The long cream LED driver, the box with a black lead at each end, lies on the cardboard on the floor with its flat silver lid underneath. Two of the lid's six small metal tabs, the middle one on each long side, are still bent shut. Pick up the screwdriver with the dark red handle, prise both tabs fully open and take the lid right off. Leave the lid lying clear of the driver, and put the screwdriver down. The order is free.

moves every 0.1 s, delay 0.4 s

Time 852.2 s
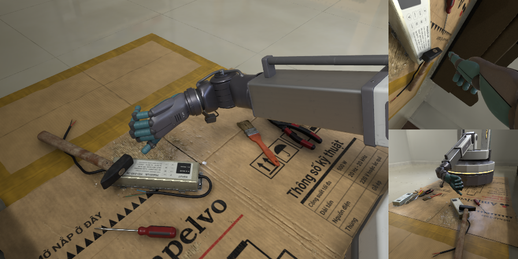C543 R460615387410520538464513408000t564596580i521551593m505551597r489547592l472546582e531588377

Rt498501500i500500499m500500499r500500499l500501500
Rt496502499i500499497m500499497r500499498l500500499
Rt496502499i500498496m500498496r500499497
Rt496502499i500498495m500498495r500499496l500499498
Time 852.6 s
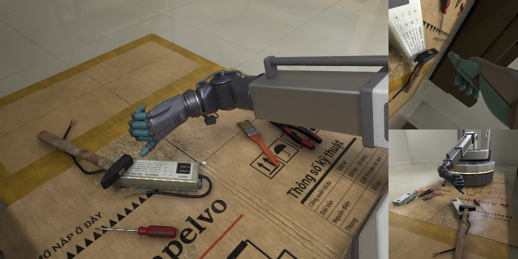C543 R460614385410520538464513408000t564596580i522543585m505542588r489539584l472539575e531587375

Rt496502499i500499495m500498495
Rt496502499i500498494m500498493r500498495l500499497
Ri500498494m500498493r500499495
Rt497501499i500499494m500499493r500499495l500499497
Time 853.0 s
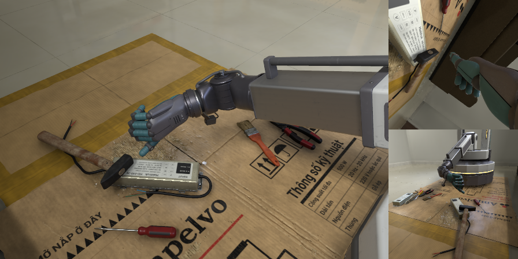C543 R460614385410520538464513408000t560598579i522541581m505541584r489538581l472539574e531587375

Ri500499494m500499494r500499495
Ri500499494m500499493r500499495l500499497
Rr500499495
Ri500499494m500499493r500499495l500499497
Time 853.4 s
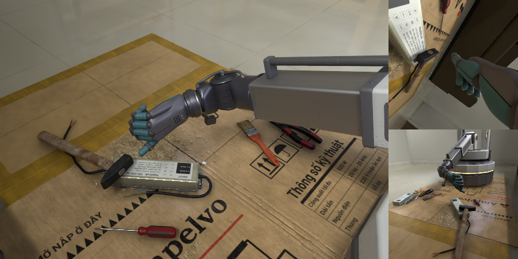C543 R460614385410520538464513408000t556600578i521539575m505538577r489536575l472537571e531587375

Ri501499494m500500493r500499495
Rm500500493r500499495l500499497
Ri500500494m500500493r500500495
Ri500500494r500500495
